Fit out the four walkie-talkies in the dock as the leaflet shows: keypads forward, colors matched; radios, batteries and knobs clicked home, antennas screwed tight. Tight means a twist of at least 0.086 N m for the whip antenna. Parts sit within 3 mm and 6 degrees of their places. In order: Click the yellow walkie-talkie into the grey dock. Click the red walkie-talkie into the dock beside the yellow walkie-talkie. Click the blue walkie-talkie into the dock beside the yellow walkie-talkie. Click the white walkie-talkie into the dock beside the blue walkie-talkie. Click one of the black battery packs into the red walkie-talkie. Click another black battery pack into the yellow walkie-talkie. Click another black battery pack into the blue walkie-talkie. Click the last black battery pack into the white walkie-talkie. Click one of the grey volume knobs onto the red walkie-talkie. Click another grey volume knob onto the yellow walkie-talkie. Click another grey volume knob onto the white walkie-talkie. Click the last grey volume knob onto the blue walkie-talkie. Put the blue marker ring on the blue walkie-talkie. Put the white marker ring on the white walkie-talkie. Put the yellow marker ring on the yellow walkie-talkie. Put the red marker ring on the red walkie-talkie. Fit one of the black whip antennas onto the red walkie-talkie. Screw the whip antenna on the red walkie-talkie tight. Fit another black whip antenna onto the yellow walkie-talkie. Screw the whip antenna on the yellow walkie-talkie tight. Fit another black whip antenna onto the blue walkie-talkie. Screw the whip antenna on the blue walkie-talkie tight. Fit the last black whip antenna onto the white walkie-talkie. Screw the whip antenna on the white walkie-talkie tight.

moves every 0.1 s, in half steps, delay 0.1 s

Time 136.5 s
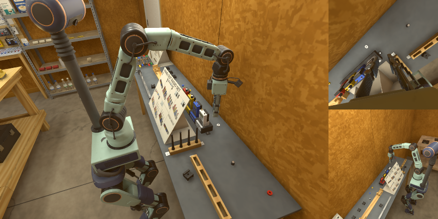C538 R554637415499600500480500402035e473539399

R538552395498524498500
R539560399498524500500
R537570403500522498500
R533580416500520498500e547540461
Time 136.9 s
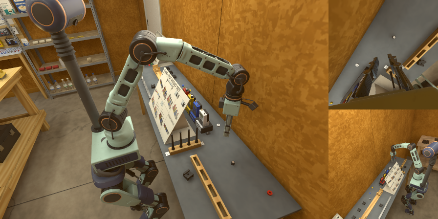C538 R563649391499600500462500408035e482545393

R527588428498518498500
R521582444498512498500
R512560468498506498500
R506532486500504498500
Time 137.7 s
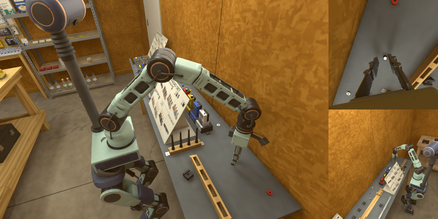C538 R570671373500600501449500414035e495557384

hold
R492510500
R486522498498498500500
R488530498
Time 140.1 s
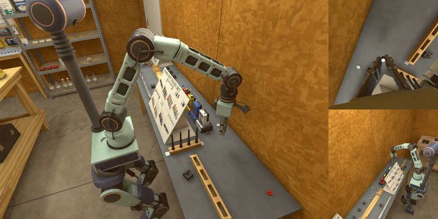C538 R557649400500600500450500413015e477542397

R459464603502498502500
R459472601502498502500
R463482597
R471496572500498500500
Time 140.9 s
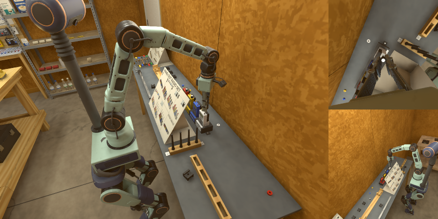C538 R544641433499600500452499412015e467537406

hold
R500508498
R500514498
R500516498
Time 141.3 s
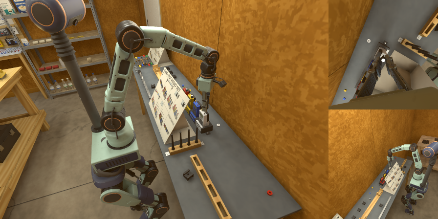C538 R544642433499600500452500412015e467537406

R500516500
R500516500
R500518500
R500516500
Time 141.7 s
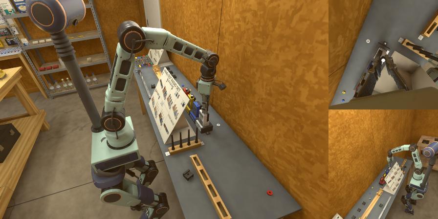C538 R544645433499600500452500412015e469538406

R500514500
R500514500e508504492
R500520500e512506494
R500524500
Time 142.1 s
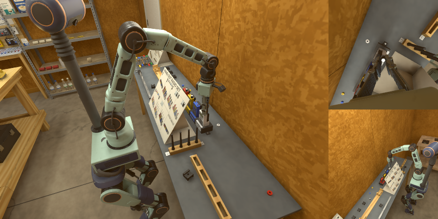C538 R544648433500600500452500412015e470539406

R500526500
hold
R500524500
R500522500500500502500
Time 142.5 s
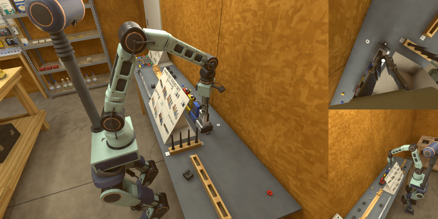C538 R544649433500600500452500412015e470539406

hold
R500518500
R500508500
R500496500
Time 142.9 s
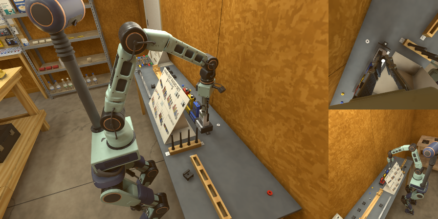C538 R544649433500600500452500412014e470539406

R500494500
hold
hold
R500492500500500500510
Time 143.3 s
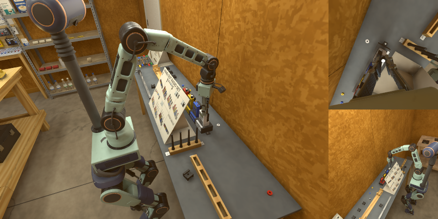C538 R544649433499600500452500412014e470539406

hold
hold
hold
R500492500
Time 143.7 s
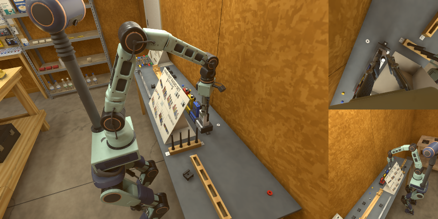C538 R544648433500600500452500412025e470538406

R498470502
R496444518500498500500
R491426544500496500500
R483430578500492502503
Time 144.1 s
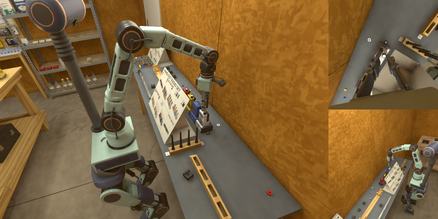C538 R543639436500600500453500412025e467537406

R474452608500490502500
R472478624500488500504
R470492632500488500500
R470502630500488500500
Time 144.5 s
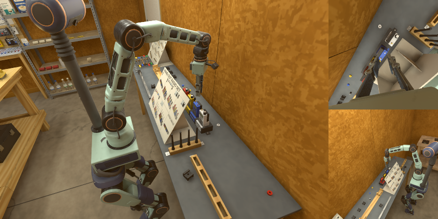C538 R538630460499600500460500408029e466538411

R470508630500486500500
R470512630500486500504
R468514632502488500500
R470520632502488498500
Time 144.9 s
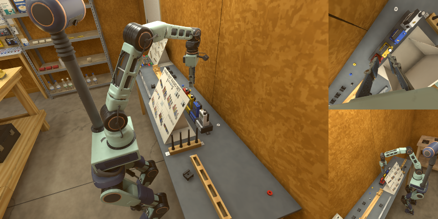C538 R531632488499600499469499405033e472543423

R470524630502488498500
R470534628502486500503
R472544624502488500500
R474560612502490498500
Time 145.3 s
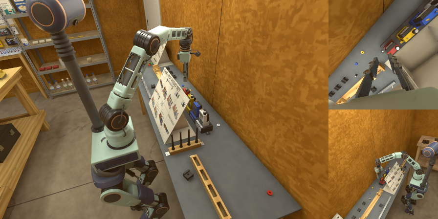C538 R524638516499600499478499402036e477554440

R475578602502490498500
R483578576502492500500
R493562548504494500500
R498536524
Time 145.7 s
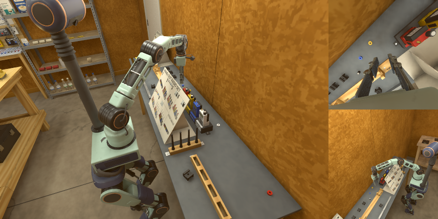C538 R519653535499600498485498401036e479570457

R500514508
hold
hold
hold
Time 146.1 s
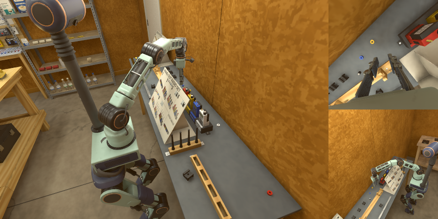C538 R519656537499600500485500401036e480573459

B500502500
B500506500
B500511500
B500517500
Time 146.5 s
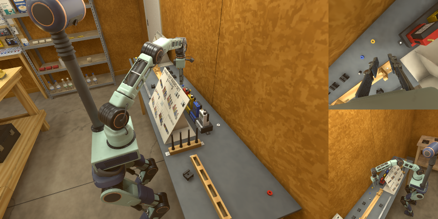C538 R519656538499600500485500401036e479572460

B500523500
B500528501
B500531501
B500533500
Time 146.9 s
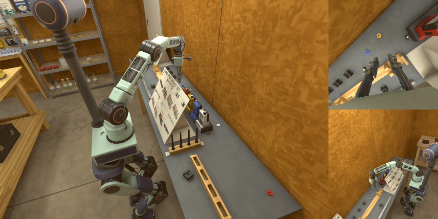C538 R515656549499600500486500401036e477572469

B500535500
B500536500
B500535501
B500533501
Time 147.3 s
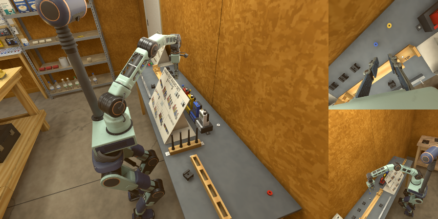C538 R510656563499600500486500401036e472572483

B500530500
B500527500
B500522500
B500517500
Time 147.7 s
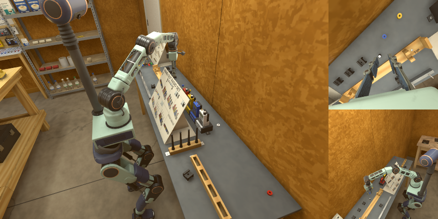C538 R506656575500600500486500401036e468572496

B500511500
hold
hold
hold
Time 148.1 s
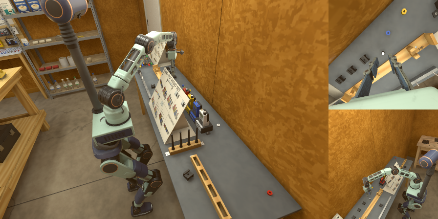C538 R505656579500600500486500401036e466573501

hold
hold
R500512502500496500500
R500528502500490500500
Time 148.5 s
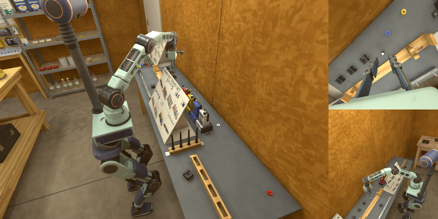C538 R505656579500600500486500401036e466572501

R498550504500480500500
R498560506500476500500
R496554506500478500500
R498536506500486500500
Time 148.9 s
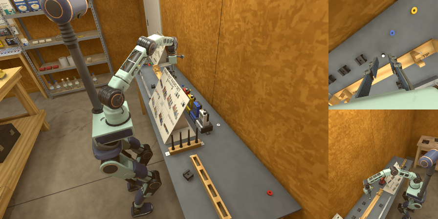C538 R505667580499600500500500400036e468576502

R498514502500492500500
R500504500
R500500500
hold
R500502500
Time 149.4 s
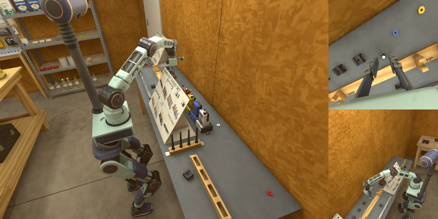C538 R505670580499600500506500400036e468578503

R500514498500502498500
R498526496
R498532498
R500530500
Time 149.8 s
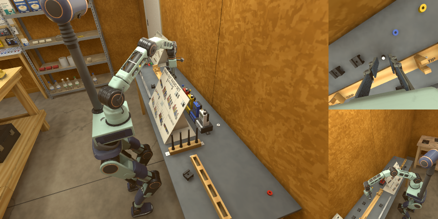C538 R504675580500600500505500400036e468579504

R500520500
R500512500500500500464
hold
hold
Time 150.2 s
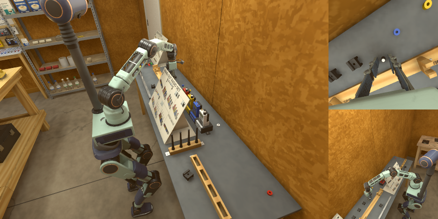C538 R504678580500600500505500400030e469580504

hold
hold
hold
R500496500
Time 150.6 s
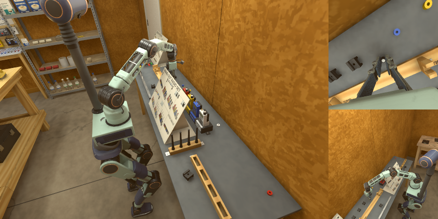C538 R504678580500600500505500400015e469580504

R500482500
R500462494
R506436474
R513416448
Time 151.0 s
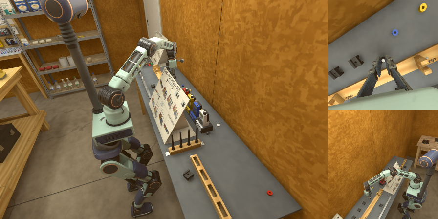C538 R505671578500600500505500400015e468575501

R521410422
R525418406500498502500
R527426396
R529434390
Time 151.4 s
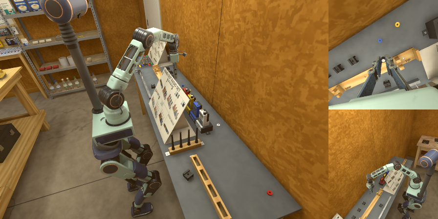C538 R509654562501600501506501400015e467562490

R529444388e491446420
R531448384
R533454382498498502500
R531460382
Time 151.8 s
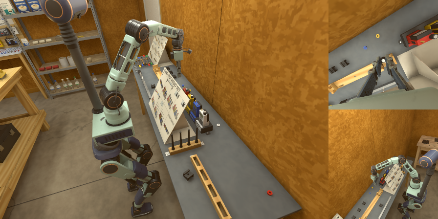C538 R516642537500600501506501400015e464548471

R533466380
R533470378
R533476376498498502500
R533482378
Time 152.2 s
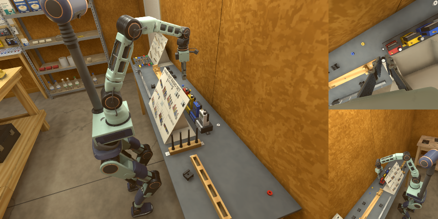C538 R524634508500600501508501400015e457540455

R533490378
R533496374
R533506374498498500500
R533516378
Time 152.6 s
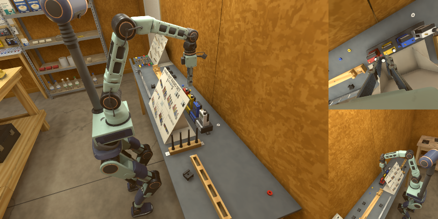C538 R530633484499600501508501400015e454537448

R533526382
R529534388
R521532418498498500500
R513524448
